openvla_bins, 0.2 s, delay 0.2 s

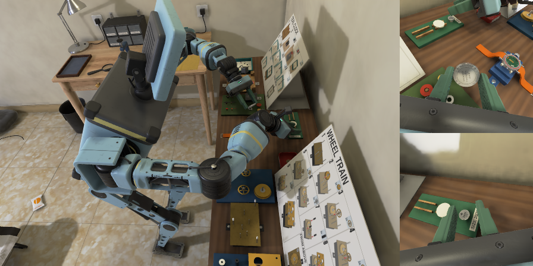R 388 -19 1126, 83 12 55, 35 66 -67, 32. L 226 -130 1237, 49 86 -11, -85 45 -27, 42. Base. Camera 1747, -13 -69 -71

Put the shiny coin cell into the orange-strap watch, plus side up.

128 128 128 128 128 128 74 128 128 128 128 128 128 74 128 128 128
